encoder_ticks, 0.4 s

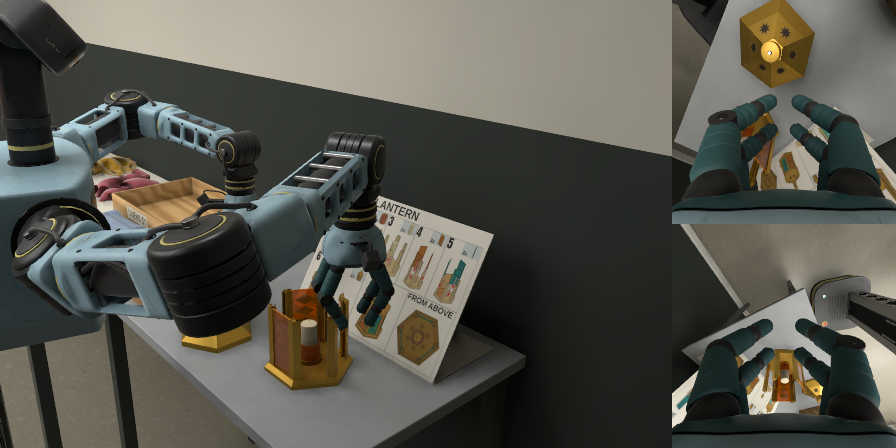R joints 127 67 -113 112 -73 95 53, 427 -292 271, 0 0 -100, -98 18 0, 22, tips 18 -19 131, 19 20 131, -19 19 131, -19 -19 131. L joints 107 54 -107 118 -81 80 115, 413 178 176, -2 -5 -100, 59 80 -5, 14, tips 19 15 131, 19 -15 131, -19 -15 131, -19 15 131. Torso joints 698. Base. Camera 61 -1004 704, 40 84 -35, 90 -43 1
3488,2806,762,3317,1214,3128,2656,22,18,-19,131,19,20,131,-19,19,131,-19,-19,131,3266,2665,829,3392,1132,2963,3359,14,19,15,131,19,-15,131,-19,-15,131,-19,15,131,698,0,0,2048

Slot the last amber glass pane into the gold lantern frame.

3488,2805,762,3317,1214,3128,2656,22,18,-20,131,19,20,131,-19,19,131,-19,-20,131,3282,3009,819,3561,1093,3066,2984,14,19,16,131,19,-15,131,-19,-15,131,-19,15,131,698,0,0,2048
